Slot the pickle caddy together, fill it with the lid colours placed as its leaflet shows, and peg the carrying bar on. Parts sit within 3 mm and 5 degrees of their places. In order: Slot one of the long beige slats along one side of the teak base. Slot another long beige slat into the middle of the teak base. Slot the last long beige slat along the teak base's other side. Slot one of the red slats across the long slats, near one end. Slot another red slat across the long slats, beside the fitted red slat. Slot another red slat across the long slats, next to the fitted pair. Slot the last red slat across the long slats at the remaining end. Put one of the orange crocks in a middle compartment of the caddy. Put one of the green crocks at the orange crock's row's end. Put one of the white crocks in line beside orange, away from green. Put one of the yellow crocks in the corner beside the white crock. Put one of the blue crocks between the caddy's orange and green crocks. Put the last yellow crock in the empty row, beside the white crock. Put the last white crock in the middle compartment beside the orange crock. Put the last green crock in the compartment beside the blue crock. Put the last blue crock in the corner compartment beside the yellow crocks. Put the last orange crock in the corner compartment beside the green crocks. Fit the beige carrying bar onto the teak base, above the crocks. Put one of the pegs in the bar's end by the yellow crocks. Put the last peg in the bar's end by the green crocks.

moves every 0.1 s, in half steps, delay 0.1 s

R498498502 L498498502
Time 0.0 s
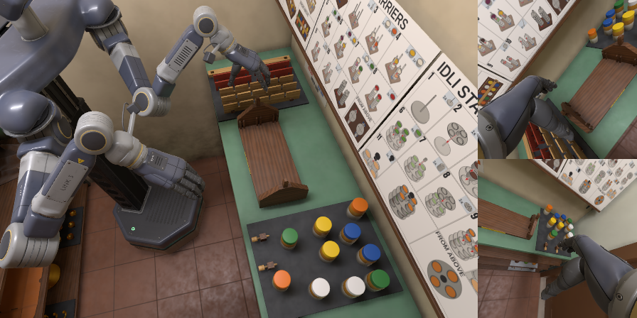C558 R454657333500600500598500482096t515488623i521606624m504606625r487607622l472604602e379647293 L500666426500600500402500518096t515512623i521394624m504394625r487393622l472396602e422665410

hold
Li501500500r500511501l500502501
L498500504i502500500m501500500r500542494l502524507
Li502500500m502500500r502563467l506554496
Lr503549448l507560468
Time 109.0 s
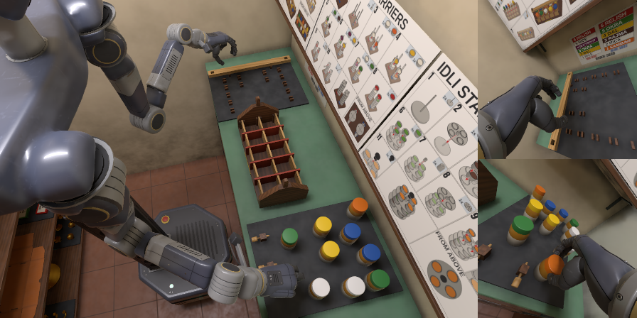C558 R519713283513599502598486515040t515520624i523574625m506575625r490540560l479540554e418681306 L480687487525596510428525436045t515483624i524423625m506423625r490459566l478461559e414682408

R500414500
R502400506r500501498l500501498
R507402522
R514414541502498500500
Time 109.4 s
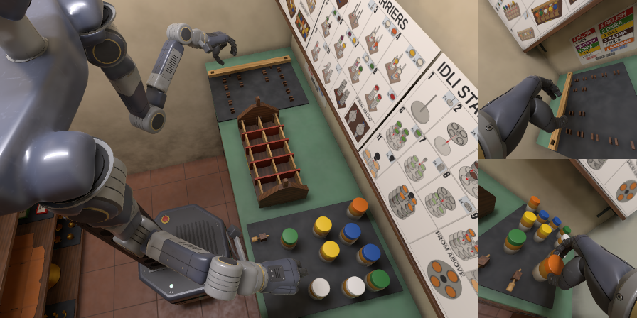C558 R519696284514599502598486515040t515520624i523574625m506575625r490541557l479540552e425681307 L480687487525596510428526436045t515483624i524423625m506423625r490459566l478461559e414682408

R524440563r499501499l500501500
R529462581500498500500
R528476593
R528480599
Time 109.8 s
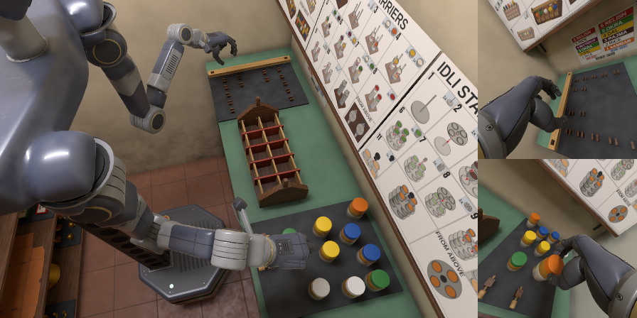C558 R524683297514599502598486516040t515520624i523574625m506575625r490542556l478542551e434682308 L480687487525596510428526436045t515483624i524423625m506423625r490459566l478461559e414682408

R528484603500498498500
R526488605
R524490603
R524490603502498500500
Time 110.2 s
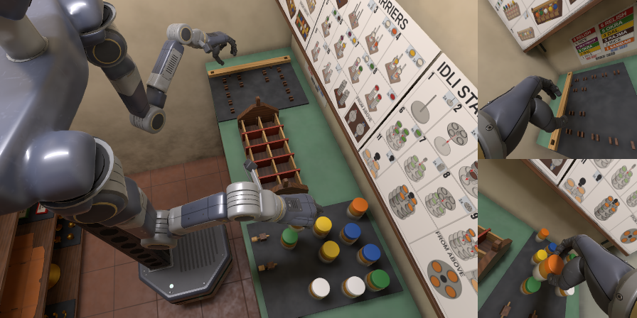C558 R531680320514599502598486517040t515520624i523574625m506575625r490542556l478542551e439681310 L480687487525596510428526436045t515483624i524423625m506423625r490459566l478461559e414682408

R522490603
R520490603500498500500
R512492605500498498500
R502496606500498498500e521488539
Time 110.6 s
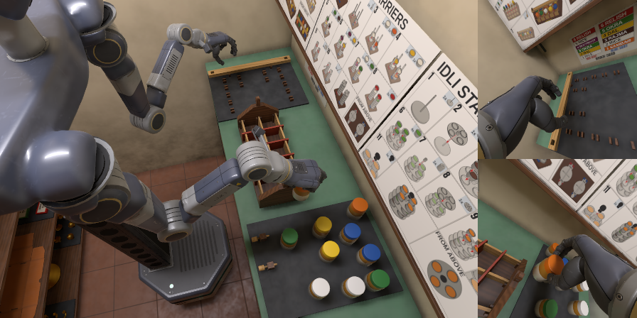C558 R536678343513599502598487517040t515520624i523574625m506575625r490542556l478542551e447679316 L480687487525596510428525436045t515483624i524423625m506423625r490459566l478461559e414682408

R486498604
R474500603502498500500
R468502601
R464504599500498498500
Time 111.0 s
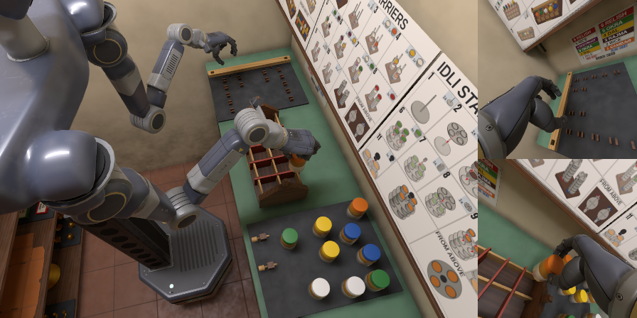C558 R535678367514599503597486519040t515520624i523574625m506575625r490542556l478542551e450677324 L480687487525596510428525436045t515483624i524423625m506423625r490459566l478461559e414682408

R464508597
R466516593502498500500
R473536571
R480554547500498500500
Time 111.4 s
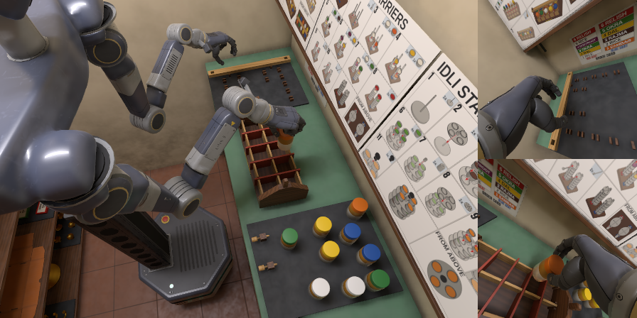C558 R527681389514599503597486520040t515520624i523574625m506575625r490542556l478542551e451675330 L480687487525596510428525436045t515483624i524423625m506423625r490459566l478461559e414682408

R489558522
R494550504
R498530498
R498508498
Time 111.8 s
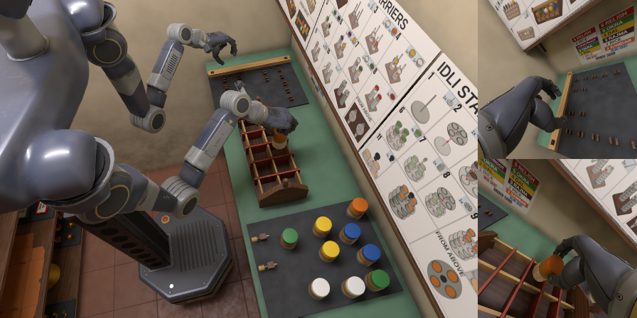C558 R525693396514599503597486521040t516520624i523574625m506575625r490542556l478542551e449676329 L480687487525596510428525436045t515483624i524423625m506423625r490459566l478461559e414682408

Rt500514497m500493498r500501500
hold
hold
hold
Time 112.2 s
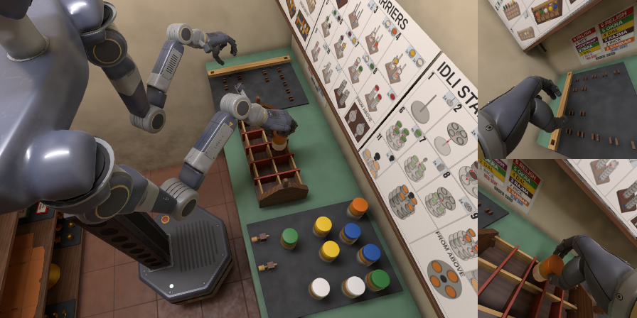C558 R525694396514599503597486521040t515520624i523574625m506575625r490543556l478542551e449676329 L480687487525596510428525436045t515483624i524423625m506423625r490459566l478461559e414682408

R500496494
hold
hold
hold
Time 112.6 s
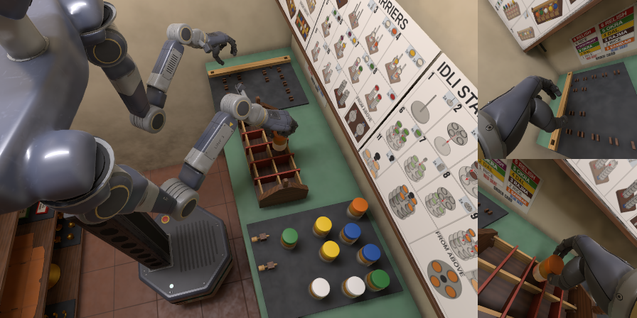C558 R525694395514599503597486521040t515520624i523574625m506575625r490543556l478542551e449676329 L480687487525596510428525436045t515483624i524423625m506423625r490459566l478461559e414682408

R496512498498500498500
R494526498496502498500
R494536498
R498538498
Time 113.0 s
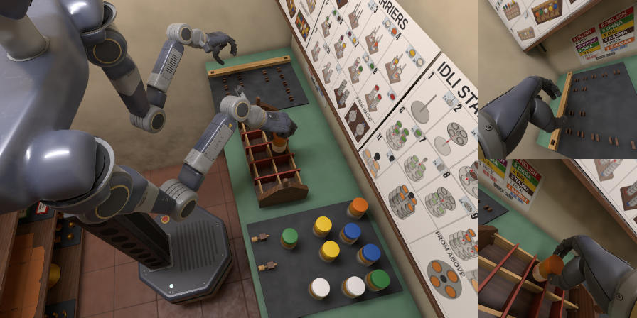C558 R525697395515599501597486520040t515520624i523574625m506575625r490543556l478542551e448676328 L480687487525596510428525436045t515483624i524423625m506423625r490459566l478461559e414682408

R498540496
R498538496
R498530498
R498520498
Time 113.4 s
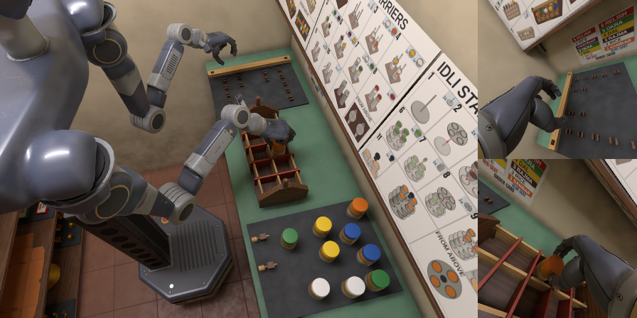C558 R525707395515599501597486520040t515520624i523574625m506575625r490543556l478542551e446677326 L480687487525596510428525436045t515483624i524423625m506423625r490459566l478461559e414682408

R498512498
R498506498
hold
hold
